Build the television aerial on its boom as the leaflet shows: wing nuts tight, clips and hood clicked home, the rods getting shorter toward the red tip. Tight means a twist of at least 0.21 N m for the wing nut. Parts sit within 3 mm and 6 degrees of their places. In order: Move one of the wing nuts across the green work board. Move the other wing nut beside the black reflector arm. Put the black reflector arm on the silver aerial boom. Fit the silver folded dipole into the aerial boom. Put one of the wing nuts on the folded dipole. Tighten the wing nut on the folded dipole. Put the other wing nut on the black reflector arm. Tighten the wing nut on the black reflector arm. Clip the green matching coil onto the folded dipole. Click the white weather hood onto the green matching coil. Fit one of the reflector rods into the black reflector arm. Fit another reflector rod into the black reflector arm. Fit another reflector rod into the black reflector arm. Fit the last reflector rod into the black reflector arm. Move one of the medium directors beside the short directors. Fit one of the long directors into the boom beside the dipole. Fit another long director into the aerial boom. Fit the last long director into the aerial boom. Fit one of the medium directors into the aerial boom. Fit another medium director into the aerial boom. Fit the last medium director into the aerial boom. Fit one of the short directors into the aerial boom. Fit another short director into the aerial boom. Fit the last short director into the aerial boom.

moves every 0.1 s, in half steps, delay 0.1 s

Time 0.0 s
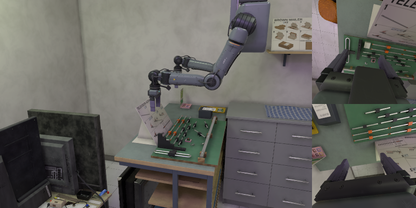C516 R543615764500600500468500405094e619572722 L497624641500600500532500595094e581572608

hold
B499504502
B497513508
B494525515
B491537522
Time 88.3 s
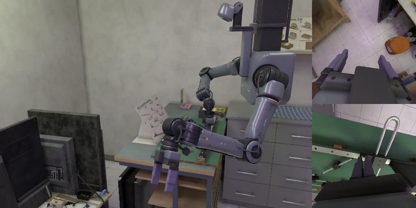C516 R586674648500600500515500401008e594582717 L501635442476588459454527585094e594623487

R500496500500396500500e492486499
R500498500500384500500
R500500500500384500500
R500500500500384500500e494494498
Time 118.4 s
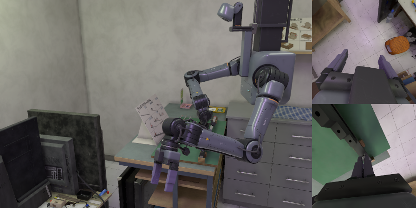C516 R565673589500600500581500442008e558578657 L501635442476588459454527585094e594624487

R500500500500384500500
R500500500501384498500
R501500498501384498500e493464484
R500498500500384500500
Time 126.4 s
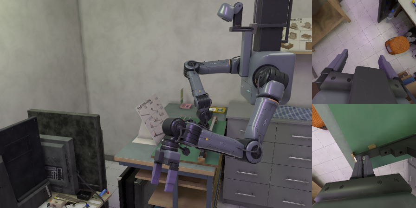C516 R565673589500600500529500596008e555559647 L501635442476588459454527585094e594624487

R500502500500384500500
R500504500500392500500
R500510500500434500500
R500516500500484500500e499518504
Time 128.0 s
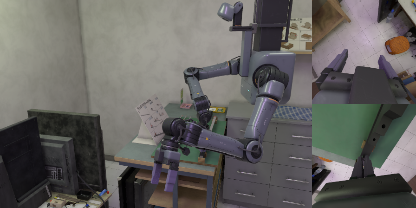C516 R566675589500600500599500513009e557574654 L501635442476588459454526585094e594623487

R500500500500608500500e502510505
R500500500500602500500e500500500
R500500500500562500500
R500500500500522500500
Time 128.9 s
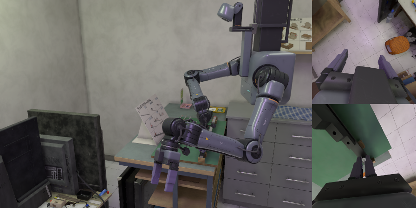C516 R566676589500600500572500431013e557577656 L501635442476588459454527585094e594624487

hold
R500498500
R500478500
R498458506500496500500e493460508
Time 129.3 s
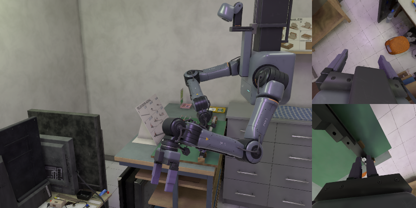C516 R566675589500600500572500430018e557577656 L501635442476588459454527585094e594624487

R493450529500474500500e492442525
R488454558500450500500e499444553
R485478582500428500503e508460574
R482502596500414500504e515466588
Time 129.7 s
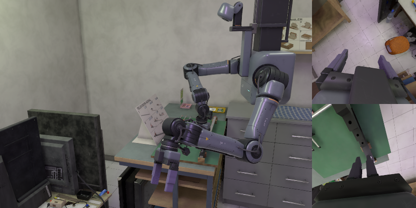C516 R563665601500600500591500460018e557565667 L501635442476588459454526585094e594623487

R480514600501410498500
R480514602501410498505
R480514602500408500500
R480514600500408500500e534472573 Le501500498
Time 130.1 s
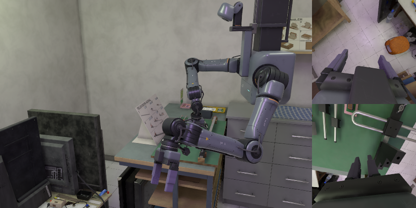C516 R559668623500600500596500527023e563560686 L501635442476588459454526585094e594623487

R480514602500408500500e535470565
R480514600500410500503e539480565
R481514593500416500500e549508573
R483514581500426500500e557534574 Le502502501
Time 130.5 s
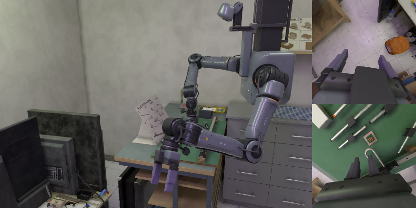C516 R555671643500600500564500577026e569555697 L501635442476588459454526585094e594623487

R490516558500446500500e544536552
R494516532500470500500e523522524
R497512512500486500500
hold
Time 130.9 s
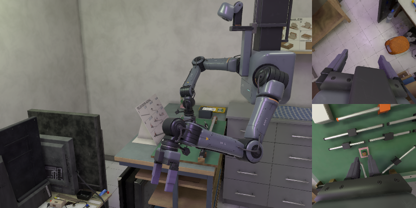C516 R553674654501600500534500594026e578562708 L501635442476588459454526585094e594623487

R500500500
hold
hold
R495516502
R492534503
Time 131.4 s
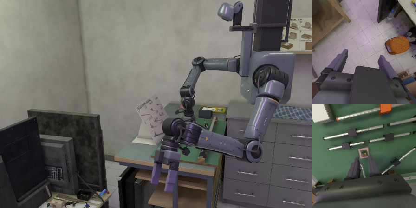C516 R553675654500600500533500594026e578562708 L501635442476588459454527585094e594623487

R493546502
R495546502499498502500
R497534501
R500518500500500500481
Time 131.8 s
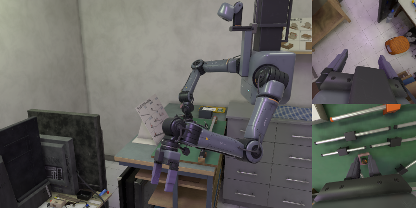C516 R551684655500600500532500595026e577567706 L501635442476588459454527585094e594623487

R500508500
hold
hold
hold
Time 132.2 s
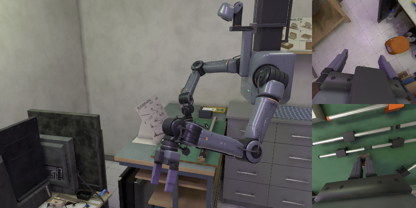C516 R551686655500600500532500595013e577569706 L501635442476588459454527585094e594623487

hold
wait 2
R500480500
R500458500
R500436500e506462511
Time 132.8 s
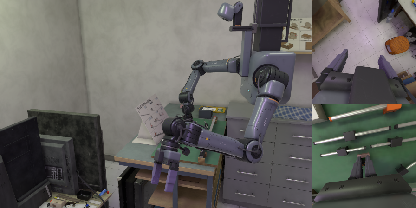C516 R551683655500600500532500595013e577568706 L501635442476588459454527585094e594623487

R508420497e509452514
R528420483e508454512
R555434468
R578470453
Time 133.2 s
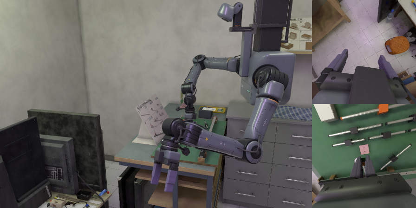C516 R556666652500600500532500595013e580559710 L501635442476588459454526585094e594624487

R592506446
R592522446
R578524453500502500500
R553524469
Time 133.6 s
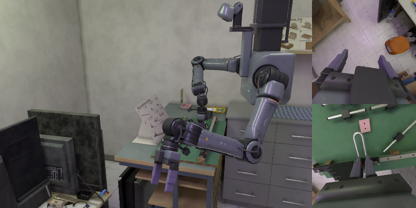C516 R575667641500600500533500595013e576561706 L501635442476588459454527585094e594624487

R527522485e486516480
R511514494
hold
hold
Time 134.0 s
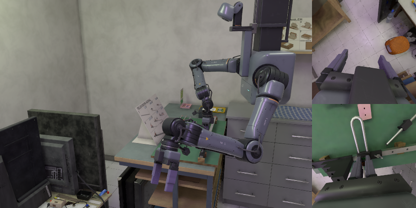C516 R580671637500600500533500594013e573565702 L501635442476588459454527585094e594623487

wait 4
R497506501
R497512501
R500512500
R500510500
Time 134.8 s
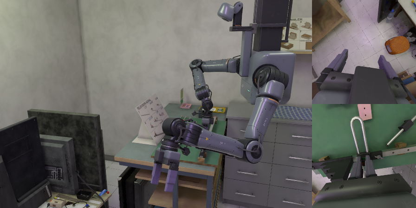C516 R580672638500600500533500594013e573566702 L501635442476588459454526585094e594623487

R500506500
R500506500
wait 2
R500498500
R500492500
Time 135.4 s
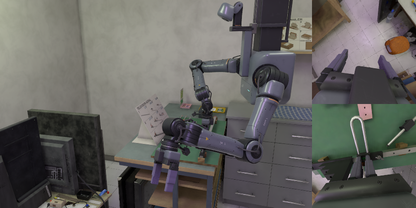C516 R580673637500600500533500594013e573567702 L501635442476588459454526585094e594623487

R500488500
R500488500
hold
hold
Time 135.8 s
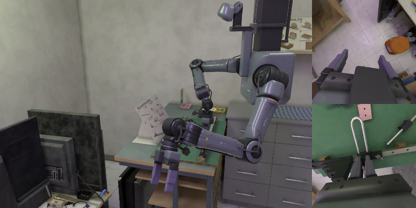C516 R580671638500600500533500594013e573565702 L501635442476588459454526585094e594623487

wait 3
R500502500
hold
R500500500
hold
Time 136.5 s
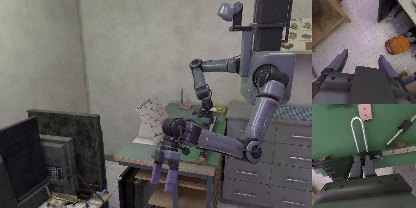C516 R580671637500600500533500594013e573565702 L501635442476588459454527585094e594623487

hold
R500506500
R500512500
R500512500
R500510500
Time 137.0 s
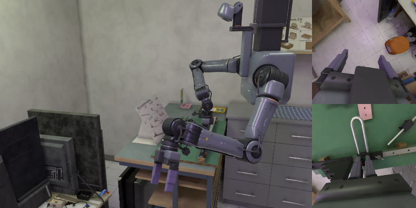C516 R580672637500600500533500594013e573567702 L501635442476588459454527585094e594623487

R502508501
R502506501
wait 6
R503506499
R500506500
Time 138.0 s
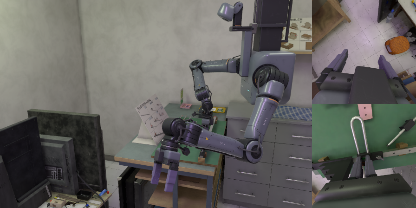C516 R580673637500600500533500594013e573567702 L501635442476588459454526585094e594623487

hold
R499504502
R501504503
hold
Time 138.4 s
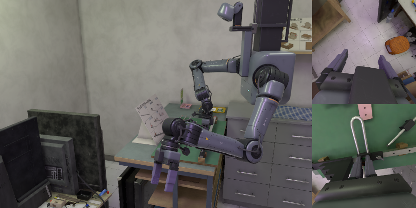C516 R580673637500600500533500594013e573567702 L501635442476588459454527585094e594623487

R503506503
hold
hold
R506504502
R506506500
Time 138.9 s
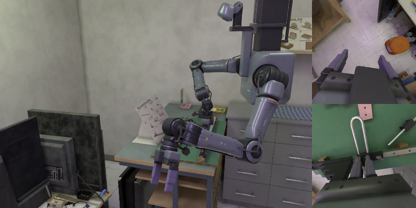C516 R580673637500600499533501594013e573567702 L501635442476588459454526585094e594623487

R504506500
hold
R500500500
R500504500
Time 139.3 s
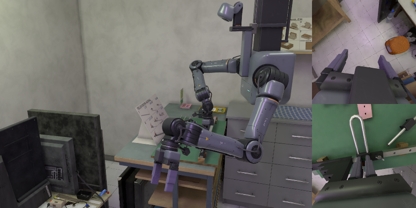C516 R580674637500600500533500594013e573568702 L501635442476588459454527585094e594623487

R500506500
R500506500
R500508500501500503500
hold
R500506500
hold
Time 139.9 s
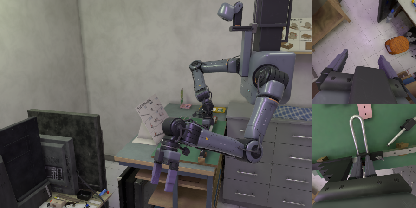C516 R580674637499600500533500594013e573568701 L501635442476588459454526585094e594623487

hold
R500504500
hold
R498506499
R499506502
R499504502
R501504503
hold
R504506501
R503506499
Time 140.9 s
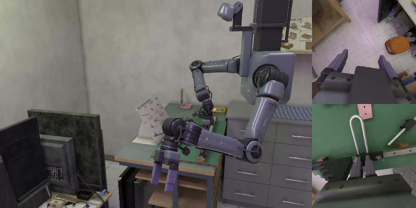C516 R580674637499600500533500594013e573568702 L501635442476588459454526585094e594623487

hold
hold
R501504496
hold
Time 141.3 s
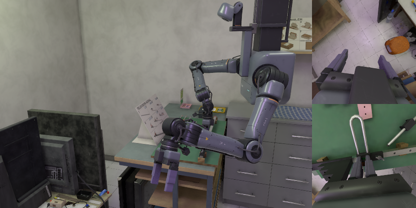C516 R580674637499600500533500594013e573568701 L501635442476588459454526585094e594623487

R499506497
R496506499
hold
hold
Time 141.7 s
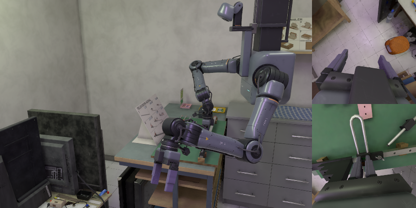C516 R580674637499600500533500594013e573568701 L501635442476588459454526585094e594623487

R497504501
R497504503
hold
R498504506
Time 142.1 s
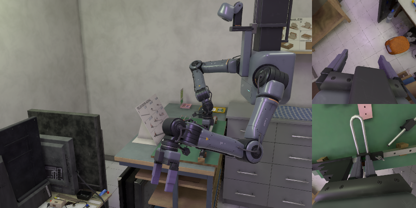C516 R580674637499600500533500594013e573568701 L501635442476588459454527585094e594623487

R500506506
R502506505
R504504506
hold
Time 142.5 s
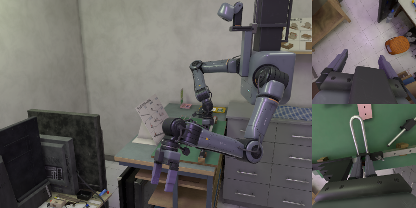C516 R580674638499600500533501594013e574568702 L501634442476588459454527585094e594623487

R505506504
R507506503
R508506501
R509506499
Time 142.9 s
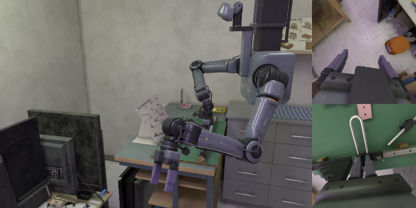C516 R581674638498600500533501594013e574568702 L501634442476588459454526585094e594623487

R508506497
hold
R506506496
R505506493
